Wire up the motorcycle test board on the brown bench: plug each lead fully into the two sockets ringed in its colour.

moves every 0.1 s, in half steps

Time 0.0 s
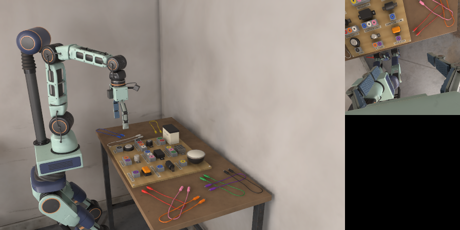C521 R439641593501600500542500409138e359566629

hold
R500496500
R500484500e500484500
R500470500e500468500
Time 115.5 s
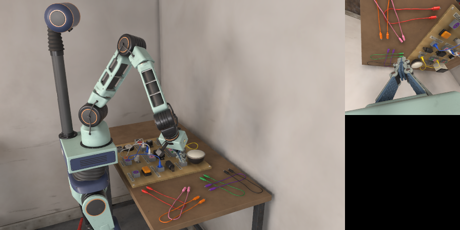C521 R509667555525583550410500545000e458551577

R500500500500500500522
hold
hold
hold
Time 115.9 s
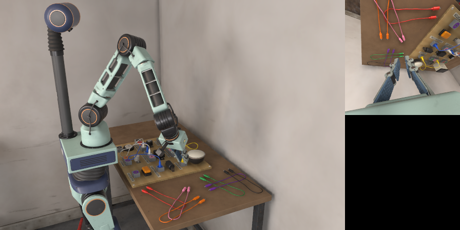C521 R509667555525583550410500545022e458551577

hold
R499498498
R498500494
R496506491
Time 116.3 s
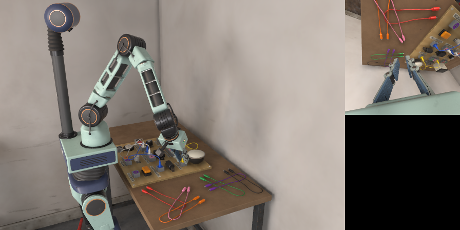C521 R509667554525583550410500545022e458551577

R494518490
R495538491
R497556499502498499506
R502568521504498499500
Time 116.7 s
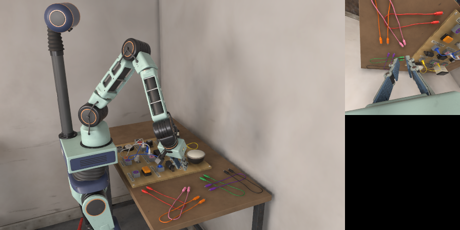C521 R508676554524583551410500544024e463555574

R508574542503498497500
R509576557503498497500
R511576560503496497500
R510574552
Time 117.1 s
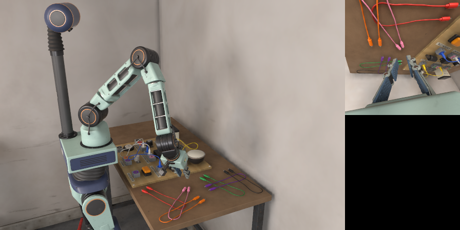C521 R511693566525581554409500541028e471563572

R506570536502498499500
R502558521504498499500
R503546507503498497500
R501530502
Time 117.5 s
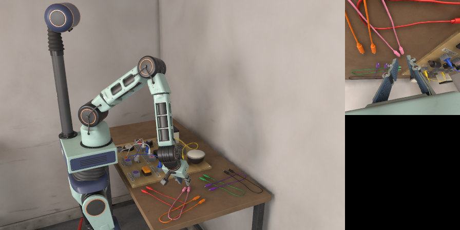C521 R511705570525579556408501540028e478572570

R500518500e513518499
R500506500500500500500
R500502500
hold
hold
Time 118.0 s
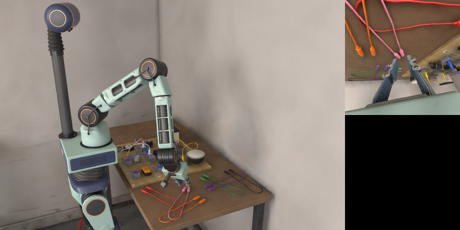C521 R511707570525579556408501540028e480574569

R495500498500500500503
R492502497500500500503
R489508494500500500503
R488516492500498500500
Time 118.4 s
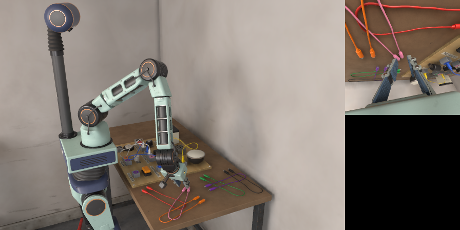C521 R509708569525579556408501540031e480575569

R489520494
R492522495
R494520496
R497514499
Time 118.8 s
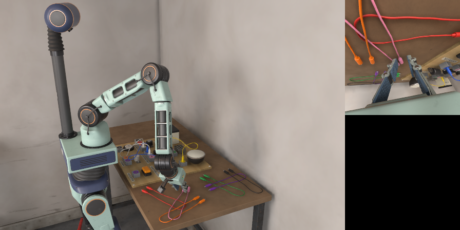C521 R508712567524579556408501539031e482578566

R498510501
R500506500
R508502499
R514500499
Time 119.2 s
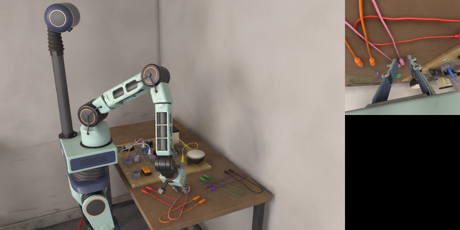C521 R509714567524579556408501539031e482580566

R513500506
R509500512
R504502511
R504502509
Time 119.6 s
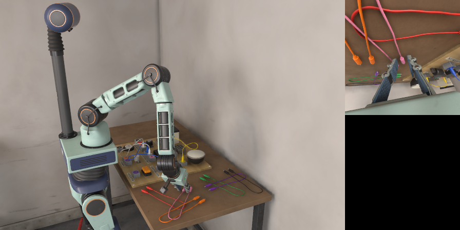C521 R510714569524579556408501539031e483580567

hold
hold
R500502500500500500469
hold
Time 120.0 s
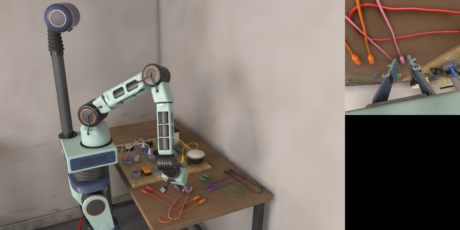C521 R511714570524579556408501539024e483580567

hold
hold
hold
hold
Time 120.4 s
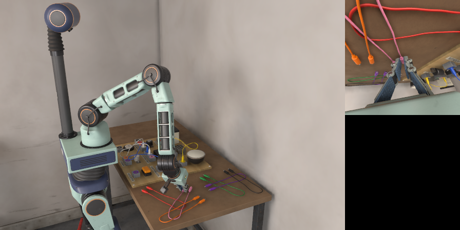C521 R511714570524579556408501539010e483580567

hold
hold
R500484500
R500464500498502501500
R499434496
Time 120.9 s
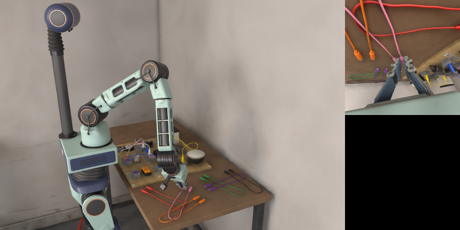C521 R511709570525580555408501540010e481576568

R501410491498504501500
R500396478497506503500
R500398468497506503500
R501402459497506503500
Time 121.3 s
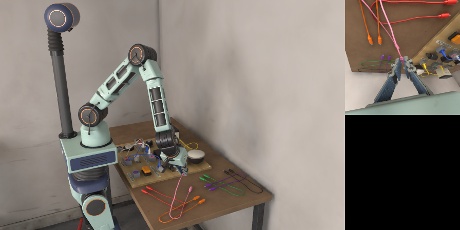C521 R511686564526581552410501544010e469561574

R501402448497508503500
R502406445496508501500
R502408444496506501500e461470509
R502408444497506503500
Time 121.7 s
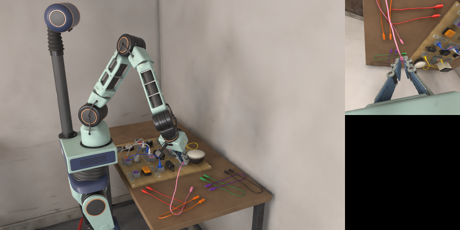C521 R511665552528583547413501549010e458551576

R504408443497508503500
R504408443496508501500
R502406445496508501500
R501400452497508503500
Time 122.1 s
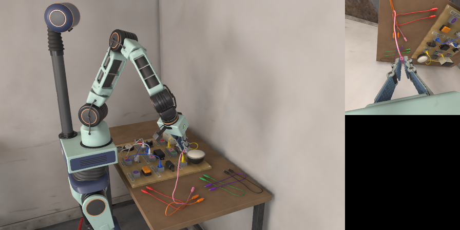C521 R511644540529585543416501555010e450547577

R501398463497508503500
R502396478496508501500
R501390487496508501500
R500392496497508503500
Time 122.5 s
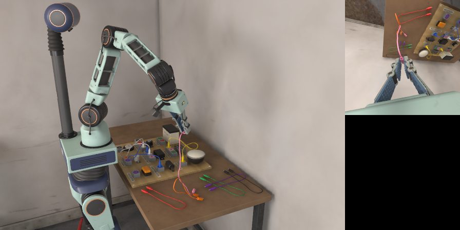C521 R511620535530587539420501560010e442543579

R502390499495508504500
R503392501495508504500
R501392504497508503500
R501392504499508503500
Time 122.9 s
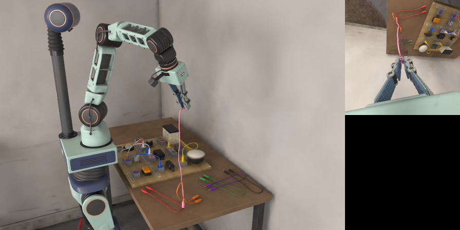C521 R511596535530589533424501565010e435540580

R502394506497508503500
R507396517497510503500
R511406534497510503500
R515428554497508503500
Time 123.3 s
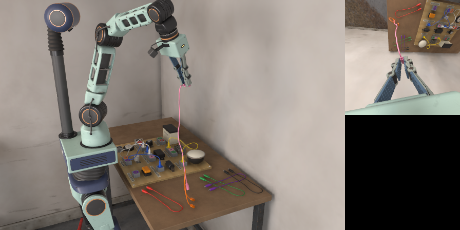C521 R512575541530591528429501571010e435540581

R519450570497508503500
R521474576498508505500
R521490576498510505500
R522500577497510503500
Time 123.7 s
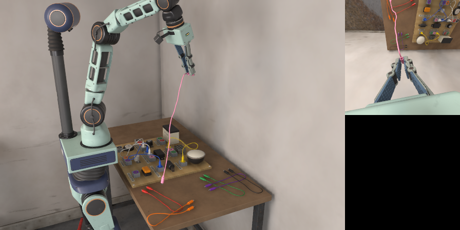C521 R516570557528593524435500576010e431539585

R520500578495512504500
R517500577494516507500
R521504576494520511500
R520514574492526514500
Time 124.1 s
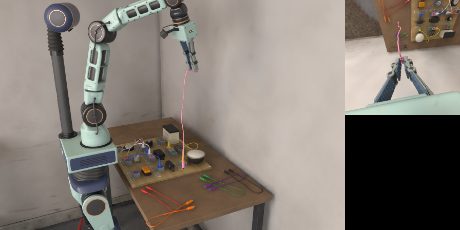C521 R521570574525596516446500584010e427538589

R518526564491530516500e520506535
R514540548491532516500e527510547
R511552534492532518500e530512549
R507564517495532519500e531512542
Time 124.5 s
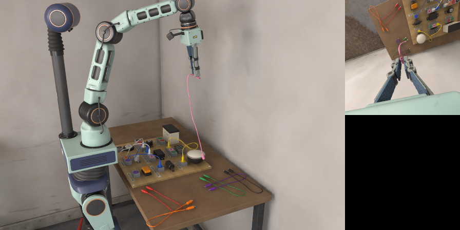C521 R524580583514599505467500594010e432540598

R504574505495534519500e536516542
R504578499495534519500e543524550
R504580499495532521500e550530556
R501578502497532520500e550530545
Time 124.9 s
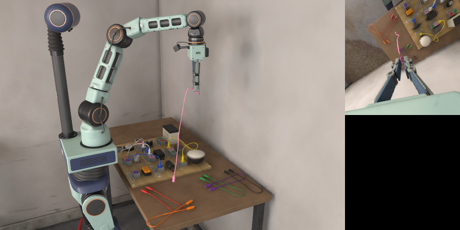C521 R524597583500600500492500600010e441544608

R497580503499534520500e544528535
R486580514501534519500
R475578529501532519500
R461576543501532519500
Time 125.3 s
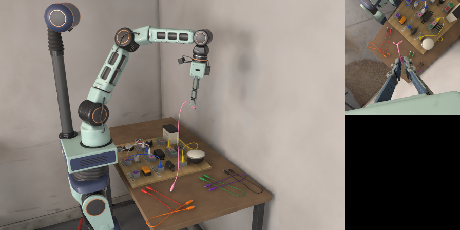C521 R521615588485599502517500599010e449550615

R450576554504532520500
R445578558505532519500
R447576557507532519500
R445576558509532518500
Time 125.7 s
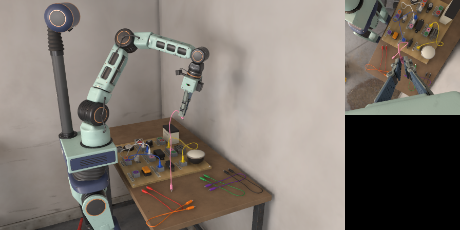C521 R509632601473595512541500591010e447551622

R445576558509532518500
R445574556508532516500
R443576559510532515500
R443574557512530515500
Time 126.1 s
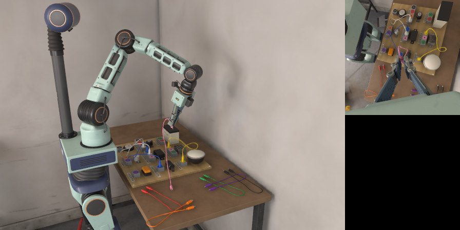C521 R497649613466590527561500579010e446553626

R443576557515532516500e504514522
R446576555514532514500e507514517
R446574555513530512500e508506503
R444574554513530512500
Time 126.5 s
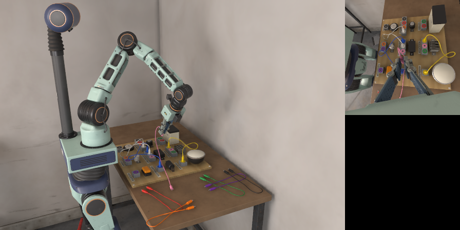C521 R485666626465582545578499562010e448555629

R444574554515532511500
R447578551517532511500
R453578544516532509500
R462576534517534506500e555552515
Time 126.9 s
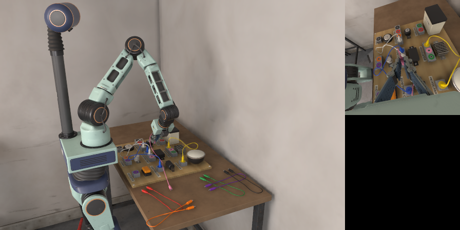C521 R474683637472573562591500541010e455561632

R470574527517534506500
R480566514517530506500
R488556507517526504500
R494540500511520502500
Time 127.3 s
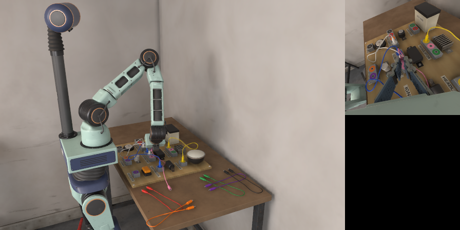C521 R470697640485563576598499520010e470576632

R497524499507512502500
R500510500
R500504500500502500500
hold
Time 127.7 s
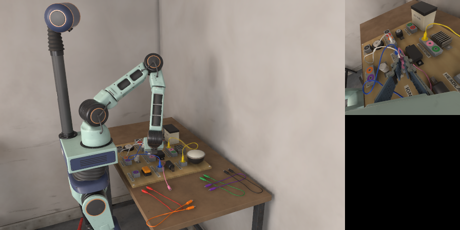C521 R469699640488561578599499516010e475581630

hold
R497500499498498507500
R493504498498498511500
R493508498
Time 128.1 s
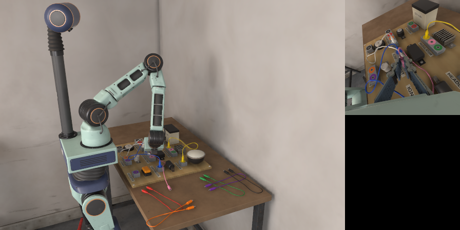C521 R468700639484561577598504517010e475581630

R497512499
R500510500e505514507
hold
R504502500
